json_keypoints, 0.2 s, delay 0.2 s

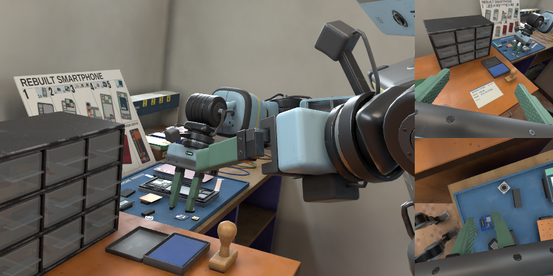R 551 -44 44, 9 33 -94, 96 -29 0, 30. L 371 446 289, 64 -64 -42, -74 -66 -13, 110. Base. Camera 340 923 419, 17 -96 -22, -97 -20 10
{"right": {"points": [539.7, -83.3, 157.1, 527.1, -36.9, 44.3, 575.0, -51.2, 44.2]}, "left": {"points": [293.3, 522.2, 339.4, 322.6, 402.5, 280.6, 418.6, 488.6, 297.0]}, "base": [0.0, 0.0, 0.000]}

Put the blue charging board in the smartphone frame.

{"right": {"points": [538.7, -82.0, 151.0, 525.9, -35.9, 38.1, 573.9, -49.9, 38.1]}, "left": {"points": [293.2, 522.2, 339.1, 322.5, 402.6, 280.3, 418.5, 488.6, 296.6]}, "base": [0.2, -0.3, 0.000]}
